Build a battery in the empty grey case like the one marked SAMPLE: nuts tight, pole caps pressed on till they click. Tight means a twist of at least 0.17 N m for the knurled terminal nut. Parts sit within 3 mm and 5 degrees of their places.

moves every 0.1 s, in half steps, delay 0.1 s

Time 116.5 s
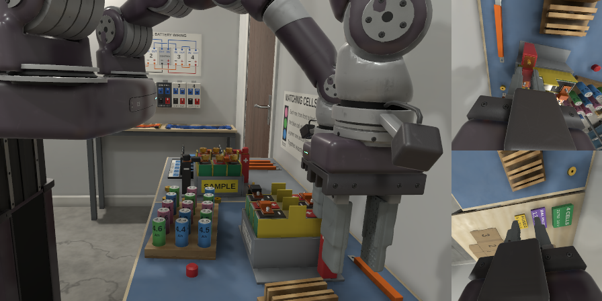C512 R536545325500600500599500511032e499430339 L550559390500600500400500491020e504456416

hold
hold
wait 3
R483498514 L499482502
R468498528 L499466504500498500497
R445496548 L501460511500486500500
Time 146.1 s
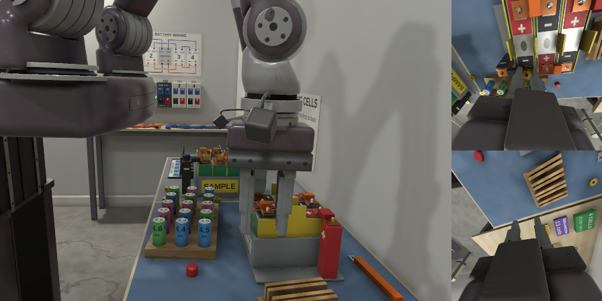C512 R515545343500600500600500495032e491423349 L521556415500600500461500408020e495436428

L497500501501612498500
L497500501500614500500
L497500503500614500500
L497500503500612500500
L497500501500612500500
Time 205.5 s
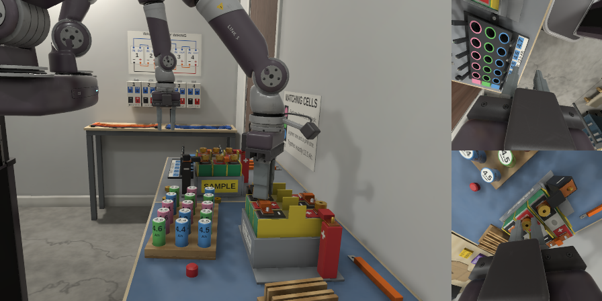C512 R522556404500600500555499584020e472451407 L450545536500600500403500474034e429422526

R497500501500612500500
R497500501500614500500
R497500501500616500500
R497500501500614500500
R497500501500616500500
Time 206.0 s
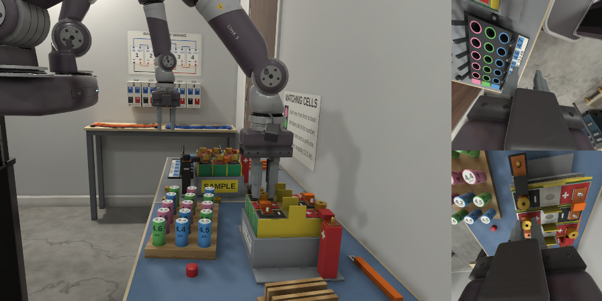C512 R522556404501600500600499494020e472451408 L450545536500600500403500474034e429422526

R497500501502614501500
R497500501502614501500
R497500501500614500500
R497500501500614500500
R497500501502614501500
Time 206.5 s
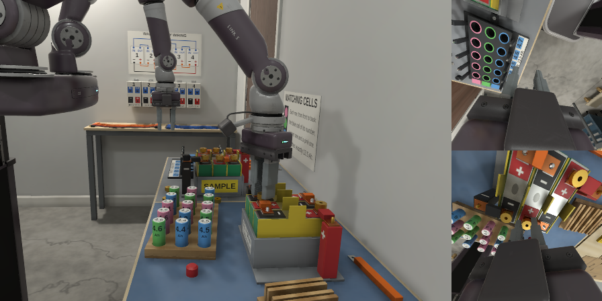C512 R522556404501600500543499410020e472451408 L450545536500600500403500474034e429422526

R497500501502614501500
R497500501500614500500
R497500501500616500500
R497500501502614501500
R497500501503614499500
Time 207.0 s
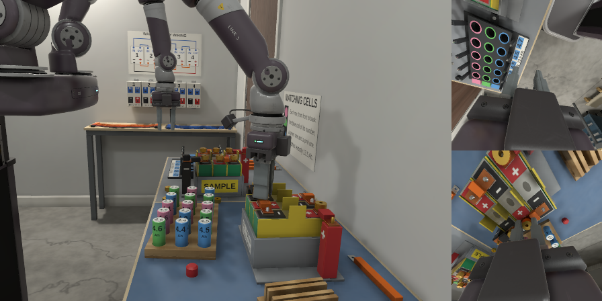C512 R522556404500600500441500419020e472451408 L450545536500600500403500474034e429422526

R497500501501614498500
R497500501500614500500
R497500501500614500500
R497500501500612500500
R497500501500612500500
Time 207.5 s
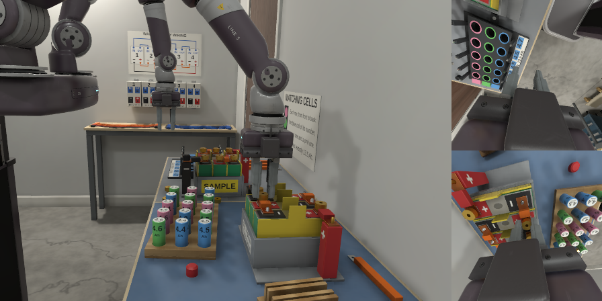C512 R522556404500600500401500513020e472451408 L450545536500600500403500474034e429422526

R497498501500614500500
R497498501500612500500
R497498501500612500500
R497498501500608500500
R497498501500568500500
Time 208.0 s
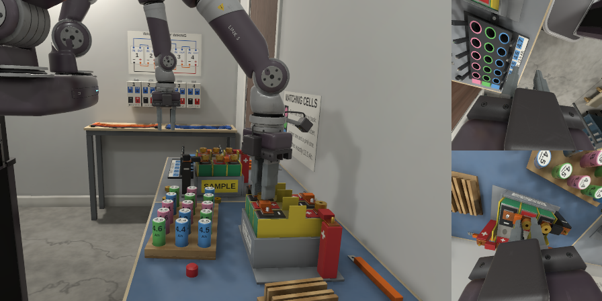C512 R522556404500600500462500592020e472451408 L450545536500600500403500474034e428422526

hold
hold
hold
R497498501500500500510
R497498501500500500509
hold
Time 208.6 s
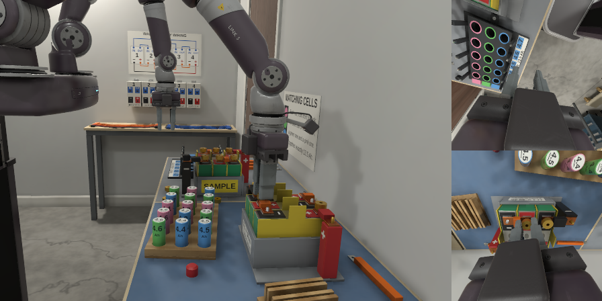C512 R522556404500600500471500596030e472451408 L450545536500600500403500474034e428422526

R500498500
R500498500500474500500
R498498499500430500500
R498498499501398498500
R498498499501388498500
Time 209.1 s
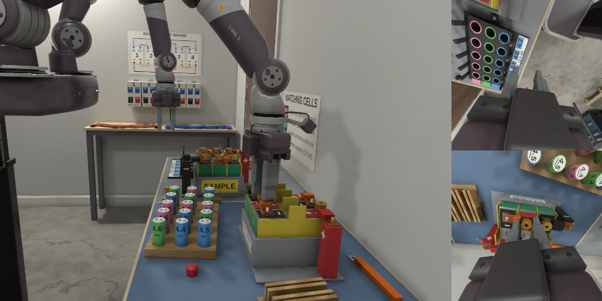C512 R522556404500600500441500581029e472451408 L450545536500600500403500474034e428422526

R498498499500388500500
R498498499500390500500
R498498499500388500500
R498498499500388500500
R497498501500388500500
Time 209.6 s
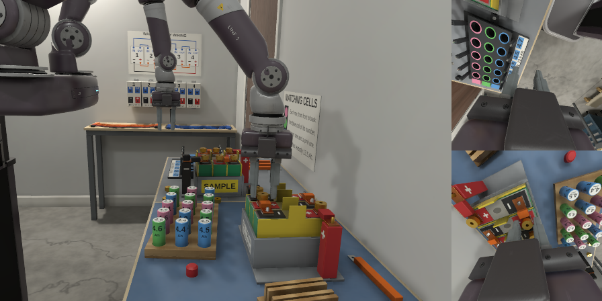C512 R523556404501600500401501488029e472451408 L450545536500600500403500474034e429422526

R497498501500388500500
R498498499500388500500
R498498499500388500500
R498498499500386500500
R498496499500388500500
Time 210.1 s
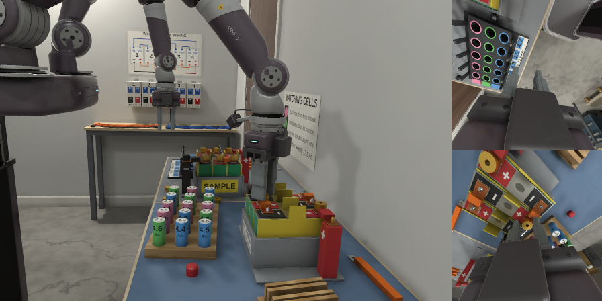C512 R523556404500600500462501407029e472451407 L450545536500600500403500474034e429422526

R498496499500390500500
R497498501500388500500
R497498501500388500500
R498498499498388499500
R498498499498388499500
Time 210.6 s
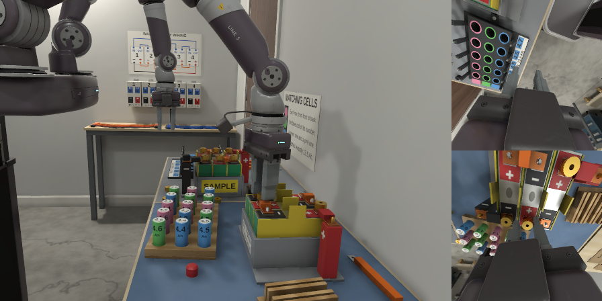C512 R522556404500600500561500421029e472451408 L450545536500600500403500474034e429422526

R497498501500386500500
R497498501500386500500
R498498499500388500500
R498498499500388500500
R498498499500388500500
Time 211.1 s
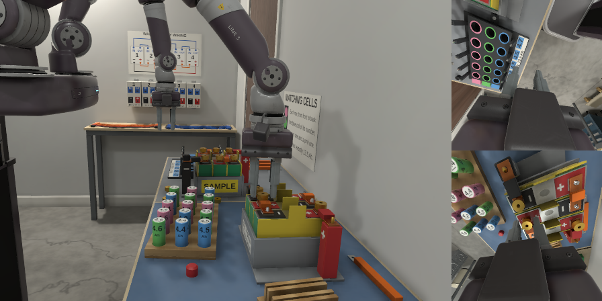C512 R522556404500600500599500515029e472451408 L450545536500600500403500474034e429422526

R498498499500386500500
R498498499501388498500
R498498499501414498472
R498498499500460500500
R497498501500490500500
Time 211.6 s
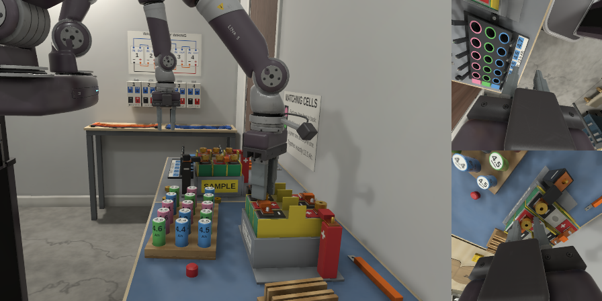C512 R522556404500600500549500587020e472451408 L450545536500600500403500474034e429422526

hold
R497498501500526500500
R497498501500570500500
R497498501500602500500
R497498501500610500500
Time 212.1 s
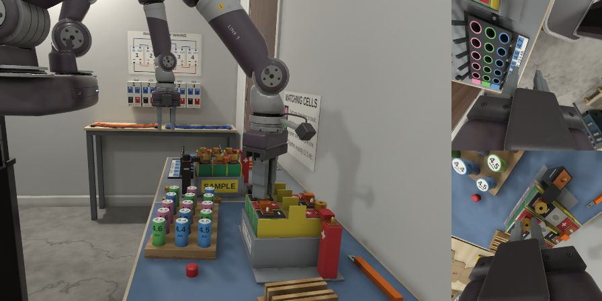C512 R522556404500600500574500567020e472451408 L450545536500600500403500474034e429422526

R497498501500612500500
R497498501500612500500
R497498501502614501500
R499498502502612501500
R499498502500612500500
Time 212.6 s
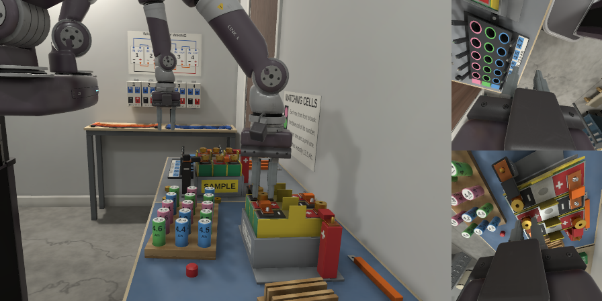C512 R522556404500600500595500468020e472451408 L450545536500600500403500474034e429422526

R499498502500612500500
R499498502502612501500
R500500500500614500500
R500498500500612500500
R500498500501612498500
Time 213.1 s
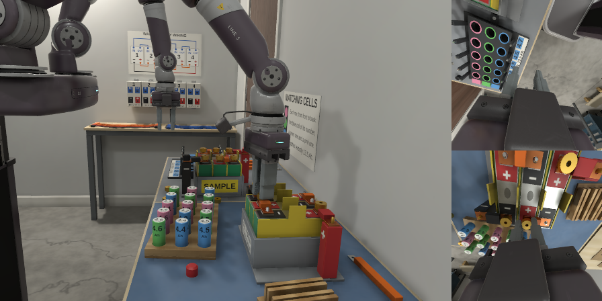C512 R522556404500600500519500402020e472451408 L450545536500600500403500474034e429422526

R500500500501612498500
R500500500500614500500
R500500500500612500500
R500500500501612498500
R500500500500612500500
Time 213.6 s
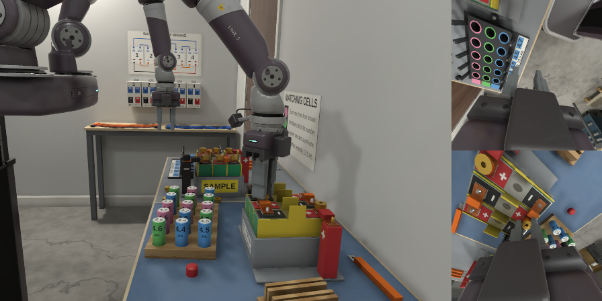C512 R522556404500600500424500435020e472451407 L450545536500600500403500474034e429422526

R500500500500612500500
R498500499498612499500
R498500499498612499500
R498500499500612500500
R498500499500612500500
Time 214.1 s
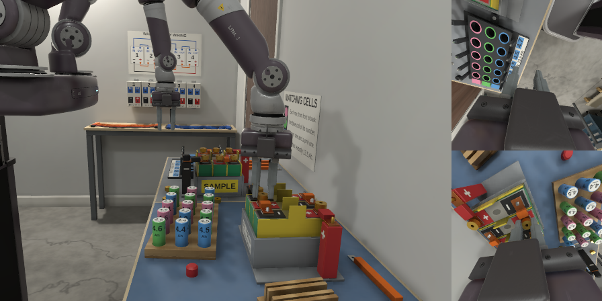C512 R522556404500600500406500535020e472452407 L450545536500600500403500474034e429422526

R498500499498612499500
R498500499498614499500
R498500499500588500500
R497500501500542500500
hold
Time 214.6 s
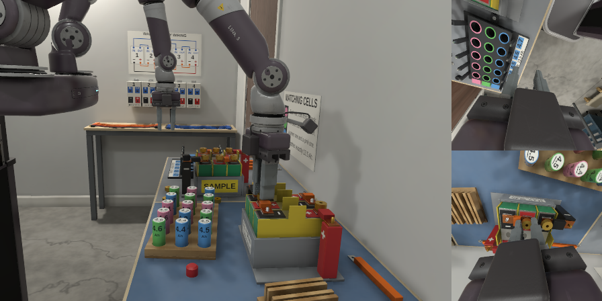C512 R522556404500600501470500595020e472451407 L450545536500600500403500474034e429422526

hold
R498500499500500500510
R498500499500500500509
hold
hold
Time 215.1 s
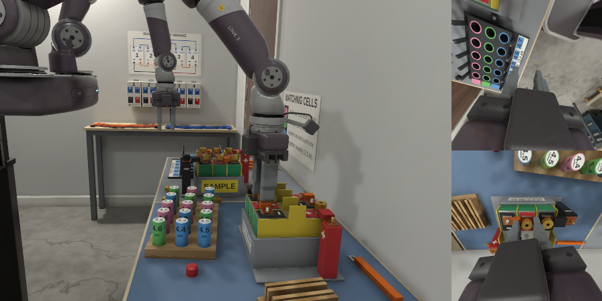C512 R522556404500600500472500596029e472452407 L450545536500600500403500474034e429422526

R497496501500492500500
R497496501500452500500
R498496499500410500500
R498496499501392498500
R498498499501390498500
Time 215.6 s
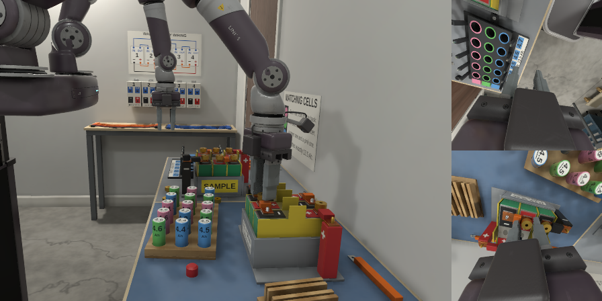C512 R522556404500600500433500574029e472451407 L450545536500600500403500474034e428422526

R498498499500388500500
R497498501500386500500
R497498501500386500500
R498498499500390500500
R498498499500390500500
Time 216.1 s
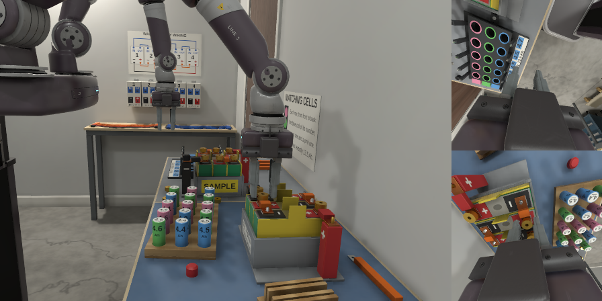C512 R522556404500600500402500478029e472451408 L450545536500600500403500474034e429422526

R498498499500386500500
R498498499500388500500
R498498499500388500500
R497498501500388500500
R497498501500388500500
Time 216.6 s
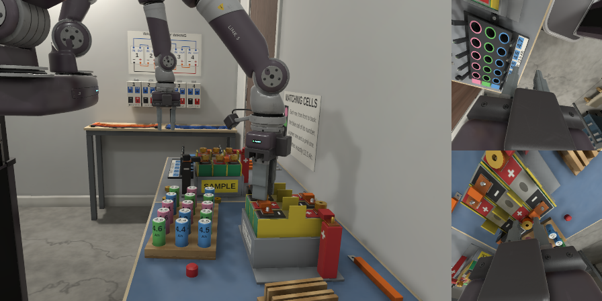C512 R522556404500600500471500404029e472451408 L450545536500600500403500474034e429422526

R498498499500386500500
R498498499500388500500
R498498499500390500500
R498498499500388500500
R498498499500388500500
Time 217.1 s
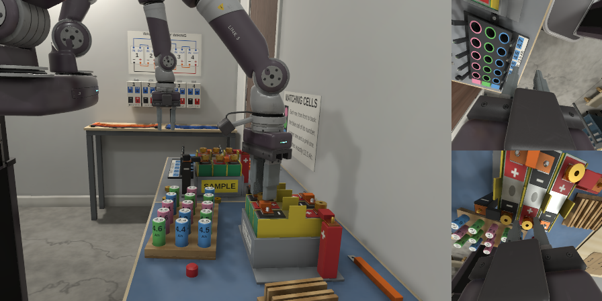C512 R522556404500600500569500428029e472451407 L450545536500600500403500474034e429422526

R497498501500386500500
R497498501500388500500
R498498499501388498500
R498500499501390498500
R498500499500388500500
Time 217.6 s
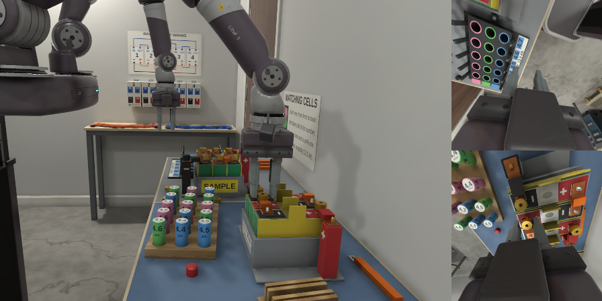C512 R522556404500600500597500526029e472451407 L450545536500600500403500474034e429422526

R497498501500388500500
R497498501500394500472
R498498499500434500500
hold
hold
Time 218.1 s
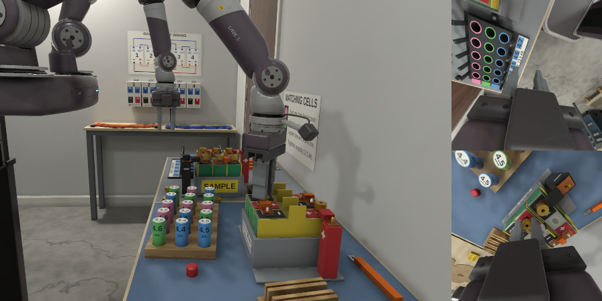C512 R522556404500600500548500588020e472452408 L450545536500600500403500474034e429422526

R500498500501508498500
R500498500501546498500
R500498500498588499500
R500498500498610499500
R500498500500614500500
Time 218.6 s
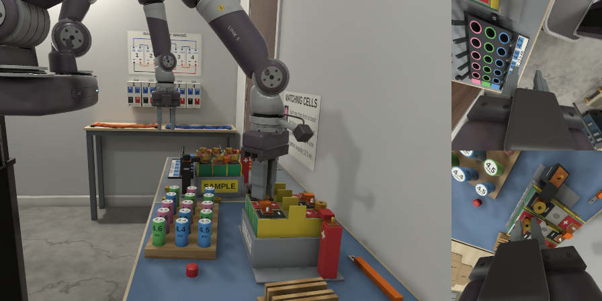C512 R522556404500600500581500559020e472451408 L450545536500600500403500474034e429422526

R498498499500612500500
R498498499500612500500
R498498499500612500500
R498498499500612500500
R498498499500612500500
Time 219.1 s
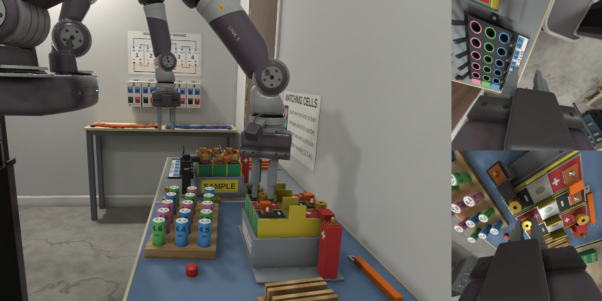C512 R522556404500600500591500458020e472451407 L450545536500600500403500474034e429422526

R498498499500612500500
R498498499500612500500
R497498501500614500500
R497498501500612500500
R497498501500612500500
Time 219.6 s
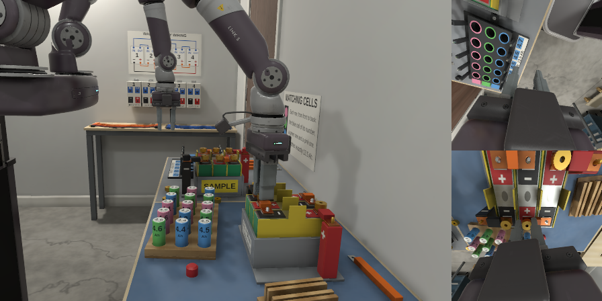C512 R523556404500600500508500400020e472451408 L450545536500600500403500474034e429422526

R497498501500612500500
R497498501500612500500
R497498501500612500500
R497500501500612500500
R497500501502612501500
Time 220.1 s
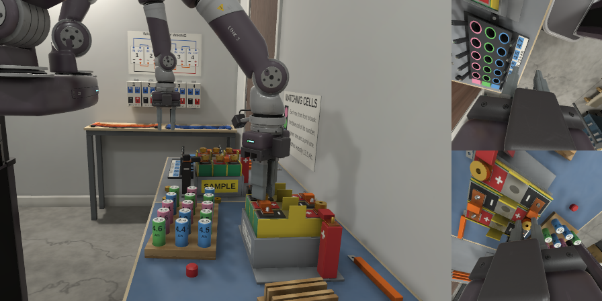C512 R522556404500600500417500444020e472451408 L450545536500600500403500474034e429422526

R497500501502612501500
R497500501500614500500
R497500501500612500500
R499500502500610500500
R499500502500612500500
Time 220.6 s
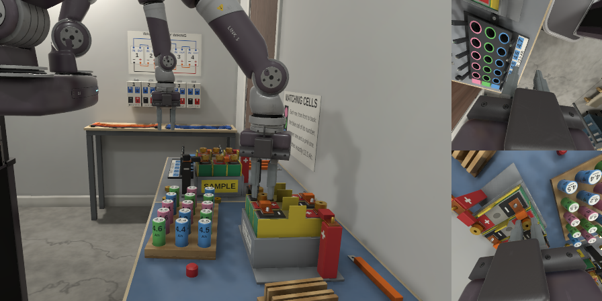C512 R522556404500600500410500544020e472452408 L450545536500600500403500474034e429422526

R499500502500614500500
R500500500500606500500
R500500500500564500500
R500500500501524498500
hold
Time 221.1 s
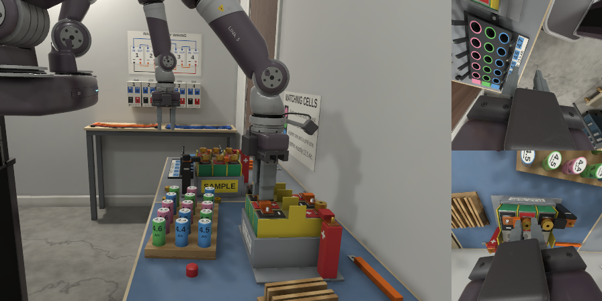C512 R522556404500600500471500596020e472452408 L450545536500600500403500474034e429422526

hold
R500498500500498500510
R499498502500498500509
R497500501500492500500
R498498499501452498500
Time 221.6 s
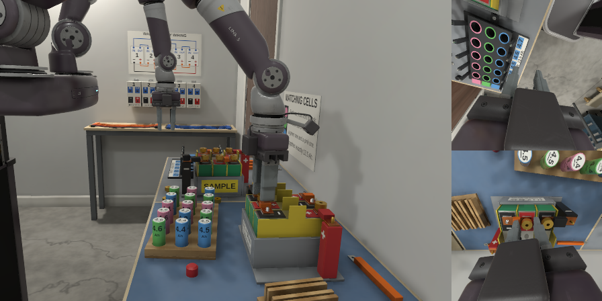C512 R523556405500600500471500596029e472452408 L450545536500600500403500474034e429422526

R498496499501410498500
R498496499500392500500
R498496499500390500500
R498498499500390500500
R498498499500388500500
